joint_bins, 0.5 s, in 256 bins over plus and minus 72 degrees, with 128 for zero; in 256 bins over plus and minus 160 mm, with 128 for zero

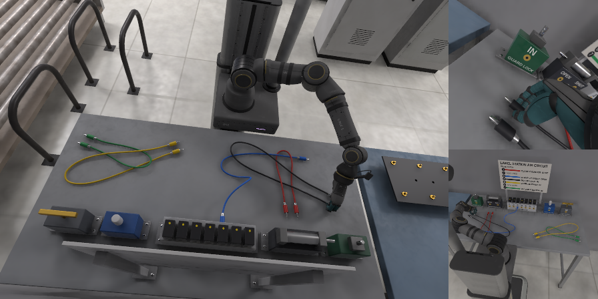R joints -84 72 -63 71 32 44 64, 495 380 12, 5 12 -99, 92 -39 0, 11, tips 13 28 104, 20 51 105, 5 51 104. Torso joints 538. Base. Camera 804 -96 825, -52 6 -85, -7 99 11

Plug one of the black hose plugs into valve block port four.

127 122 126 130 127 130 125 0 128 128 128 128 128 128 128 128 128 128 128 128 128
